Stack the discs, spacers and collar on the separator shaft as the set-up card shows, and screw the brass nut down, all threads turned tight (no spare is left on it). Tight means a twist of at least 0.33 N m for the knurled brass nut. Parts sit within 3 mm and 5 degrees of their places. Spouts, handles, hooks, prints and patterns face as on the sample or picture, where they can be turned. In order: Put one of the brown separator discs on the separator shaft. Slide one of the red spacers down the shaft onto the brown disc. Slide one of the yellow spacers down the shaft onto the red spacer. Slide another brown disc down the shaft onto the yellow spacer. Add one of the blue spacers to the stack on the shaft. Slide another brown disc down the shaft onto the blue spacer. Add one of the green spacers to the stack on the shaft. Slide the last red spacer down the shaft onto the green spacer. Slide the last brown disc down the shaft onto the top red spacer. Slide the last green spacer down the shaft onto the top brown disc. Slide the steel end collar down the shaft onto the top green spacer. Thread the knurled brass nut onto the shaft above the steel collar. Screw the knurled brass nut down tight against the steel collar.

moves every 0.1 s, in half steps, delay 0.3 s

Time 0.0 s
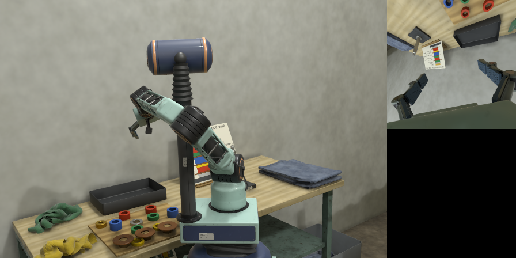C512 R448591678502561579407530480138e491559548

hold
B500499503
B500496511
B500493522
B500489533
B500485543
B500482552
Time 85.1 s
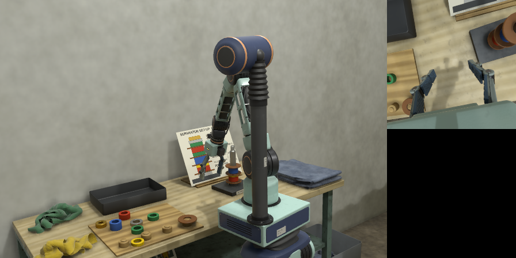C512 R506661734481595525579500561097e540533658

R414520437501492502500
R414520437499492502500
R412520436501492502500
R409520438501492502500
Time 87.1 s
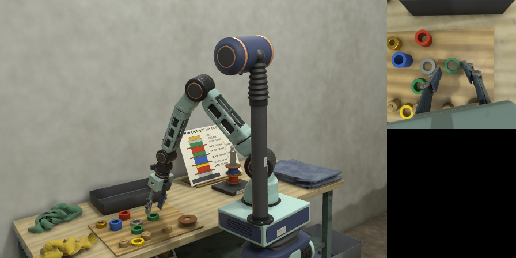C512 R442683688472593525566500575063e500545641

R499508502
hold
hold
R500498500500500500479
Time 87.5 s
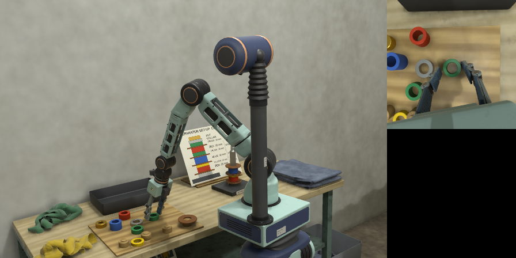C512 R441689689472593525566500575063e496548644

hold
hold
hold
hold
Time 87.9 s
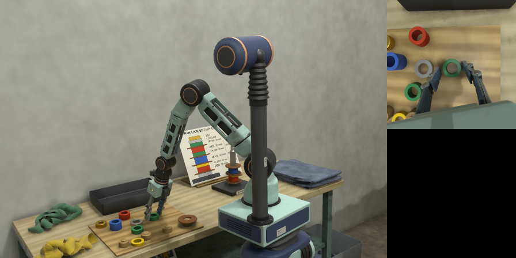C512 R441689689472593525566500575062e496549644

hold
hold
hold
R500482500
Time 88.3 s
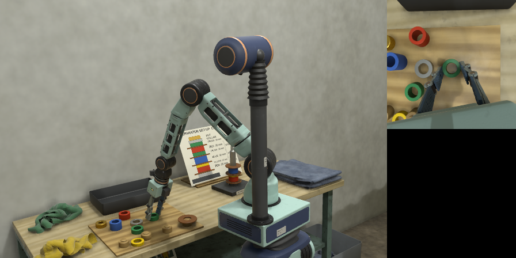C512 R441689689472593525566500575050e496549644

R503460503
R519440515500502500500
R537428531500504500500
R554430546500504500500
R563438557500506500500
R568444562
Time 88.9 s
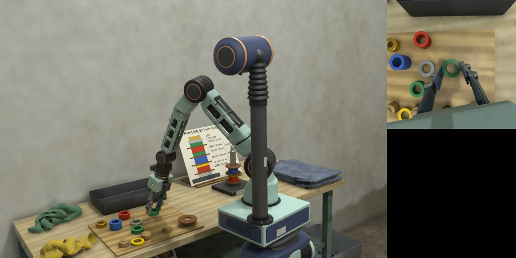C512 R442681690472593525567500574050e501544642

R571448565501506498500
R573450566499506498500
R574452564498506499500
R575454566500506500500
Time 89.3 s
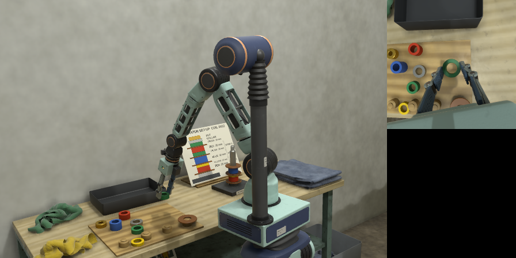C512 R455667702473593526569500572050e516535645

R573456566502506501500
R573456566501506498500
R575458566501506498500
R577460569500504500500
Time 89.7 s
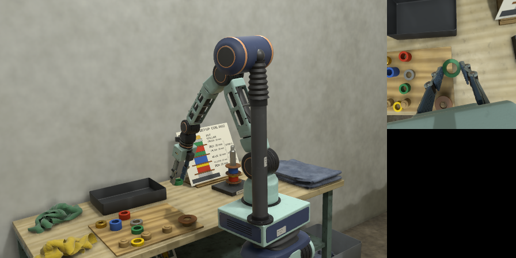C512 R471656717474593527572500569050e529531647

R577462567500506500500
R577460567
R575460568501506498500
R575462568500506500500e507506519
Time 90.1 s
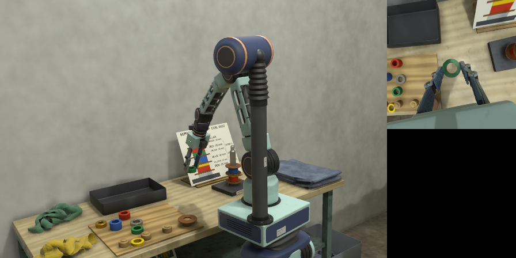C512 R488647732475593528575500566050e537530649

R575464566500506500500
R575464566502506501500
R578464569502506499500
R578468569501506498500
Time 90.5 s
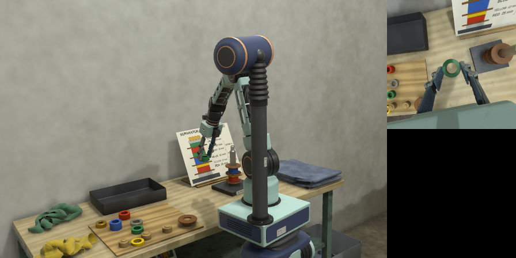C512 R504638747476593528577500563050e540531652

R578474569500506500500
R580480570502506501500
R579488567502506501500
R564498553501506498500
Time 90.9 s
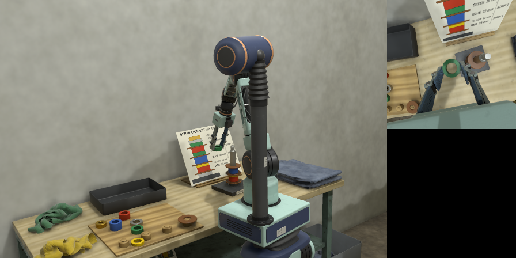C512 R521630762478593529580500560050e543533660

R544508537501506498500
R520506518
hold
hold
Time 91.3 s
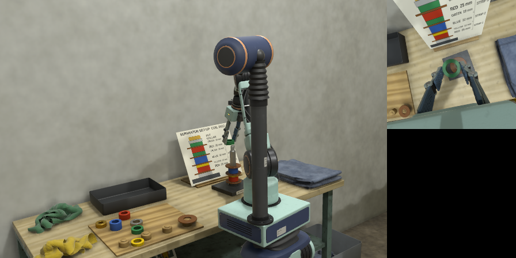C512 R537627776479593530582500557050e547539670

hold
R499512502
R499524502
R499530502
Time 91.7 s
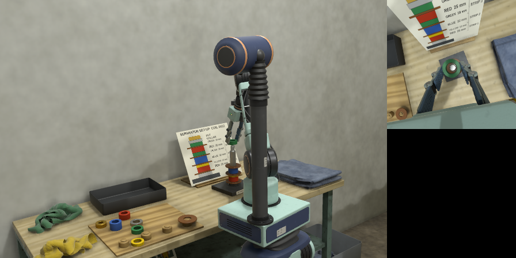C512 R540628778480593531583500555050e547540672

R500530500
R500530500
R501530498
R500532500
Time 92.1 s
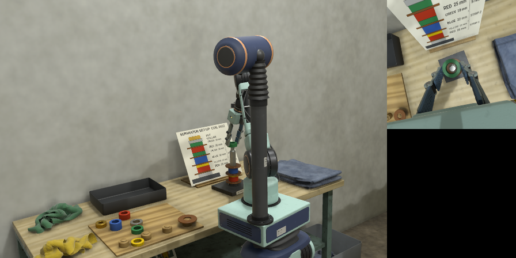C512 R540632779480593531583500555050e547541673

R500538500
R498556499
R498564499
R498564499
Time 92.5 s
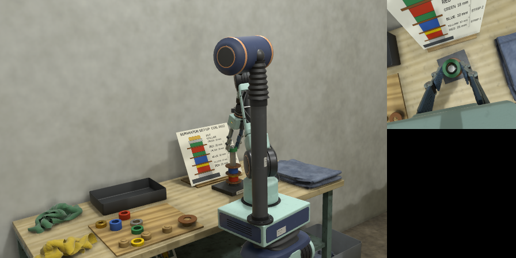C512 R540639778480593531583500555050e547542675

R498558499
R498540499
R498522499
R498508499
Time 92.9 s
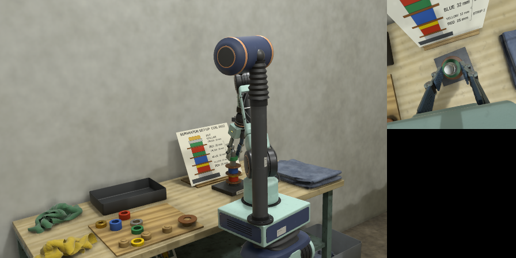C512 R540652778480593531583499555050e548545680

hold
hold
R500500500500500500500
hold
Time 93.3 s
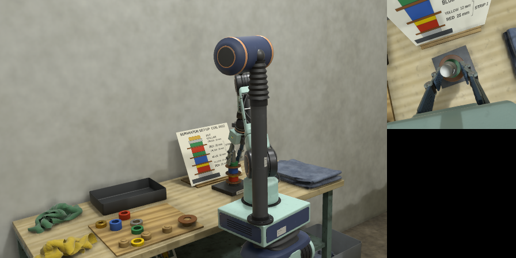C512 R540657778480593531583499555050e548547682

hold
hold
R498500499500500500515
R498502499498500499500
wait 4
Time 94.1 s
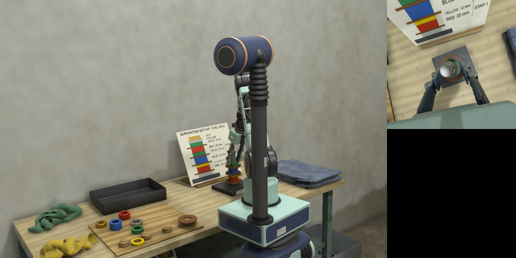C512 R540657778480593531583500555050e548547682

hold
hold
hold
hold
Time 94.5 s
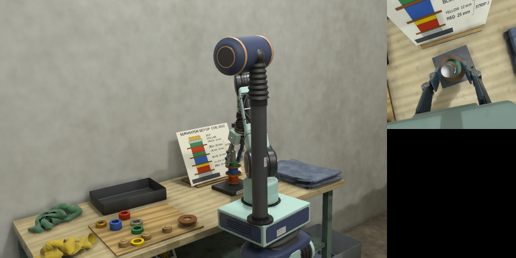C512 R540658778480593531583500555065e548547682

R504492495
R511474482500498500500
R515466461500496500500
R505480429499494502500
R481498412501494502500
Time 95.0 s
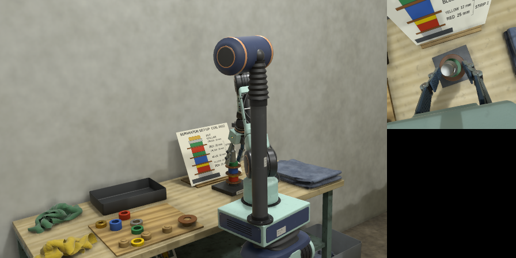C512 R540657777480593531583500555065e548547681

R449506415502494501500
R421510426500492500500
R405512437500492500500
R403510444500494500500
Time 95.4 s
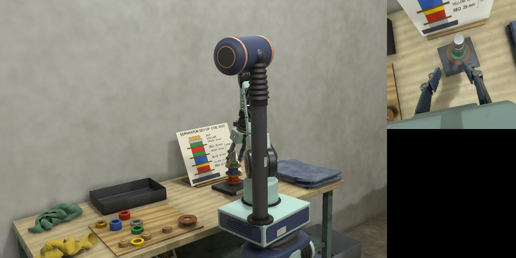C512 R539653762478592531581500558065e550539670

R403510446499494502500
R402510448499494502500
R402512448499494502500
R402512448499492502500
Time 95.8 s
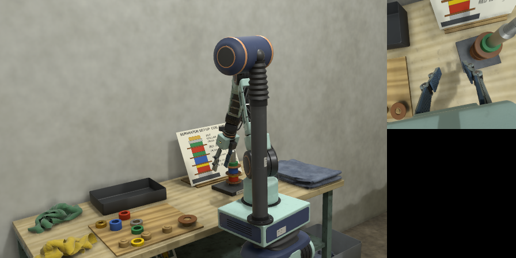C512 R519655748476592531578499563065e545534661

R402514448499492502500
R404516451502494501497
R402518450502494501500
R400516450501494502500
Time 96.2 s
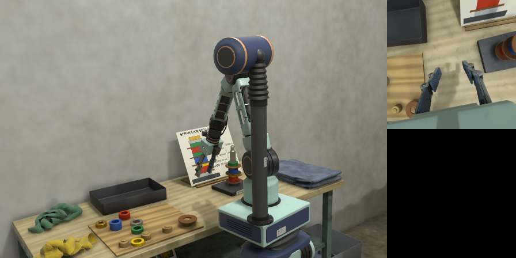C512 R498658736474592530575500566065e539533657

R402516450499494502500
R402518450499492502500
R399518452501492502500
R401518452501494502500
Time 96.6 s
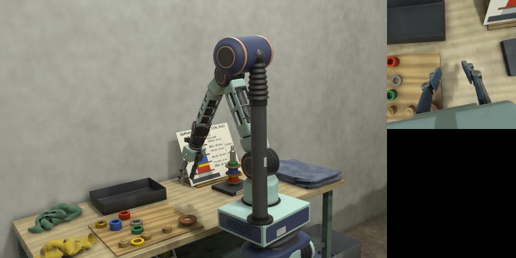C512 R476662725472591529572500570062e529534654

R399518452501494502500
R401520454502494501500
R403520455502492501500
R401520454501492502500
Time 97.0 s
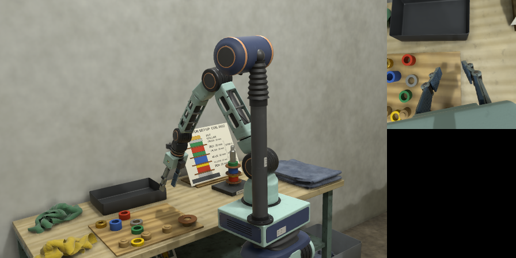C512 R455666714470591528568500573062e517537650

R401520454499494502500
R401524454499494502500
R402526457501492502500
R413528464501492502500e443544472
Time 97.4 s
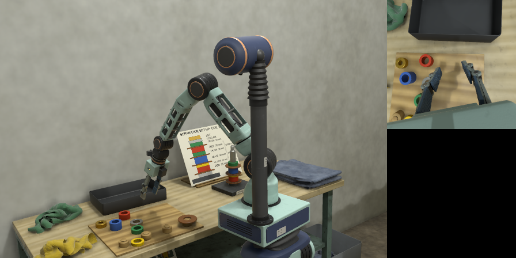C512 R433670703468591527564500577062e503543644

R433530473501494502500e455538482
R459526485501496502500
R483512495
hold
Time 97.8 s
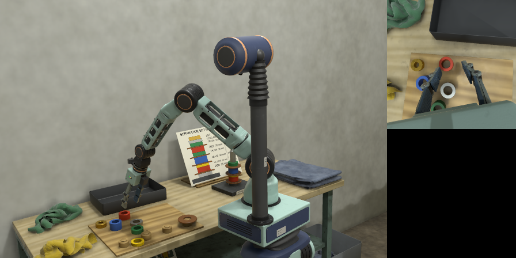C512 R413676694466590526560500580062e490552638

hold
hold
hold
R498516501
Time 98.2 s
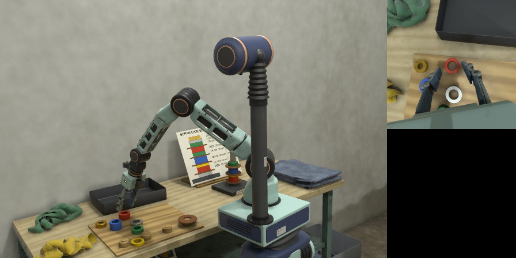C512 R409679693465590526559500580062e486556637

R493530504
R490538506
R491536504
R495528503
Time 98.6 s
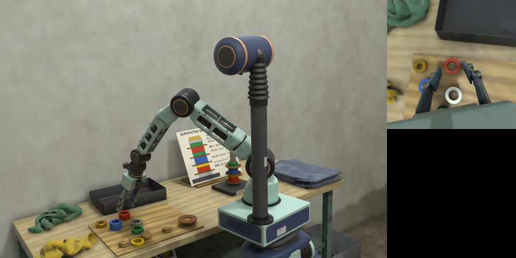C512 R409681693465590526559500580062e485557638

R497518503
hold
R500502500
R500500500500500500480
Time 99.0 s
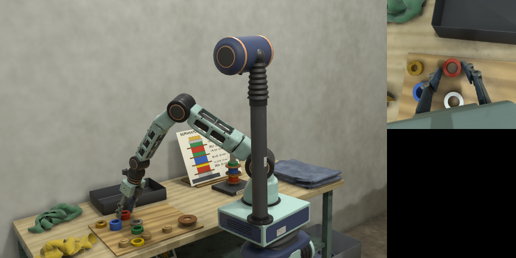C512 R407688694465590526560500580062e482562640

hold
hold
hold
hold
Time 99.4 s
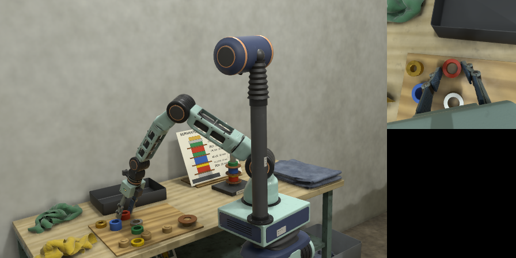C512 R407688694465590526560500580056e482563641

hold
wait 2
R500482500
R503462503
R523440515500502500500
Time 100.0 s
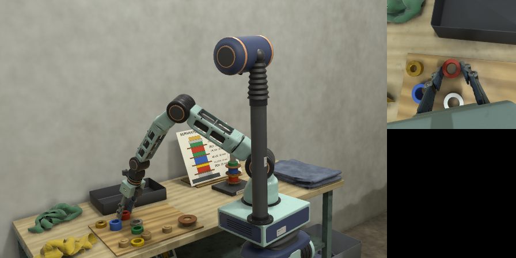C512 R407688694465590526560500580051e482563641

R545430527500506500500
R562432538500506500500
R575442545499506498500
R580450549499506498500
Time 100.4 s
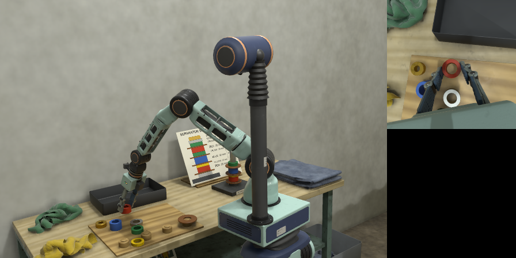C512 R410679696465590527560500580051e485558640

R584454550500506500500
R584456550500506500500
R583458552500506500500
R585460552501508498500
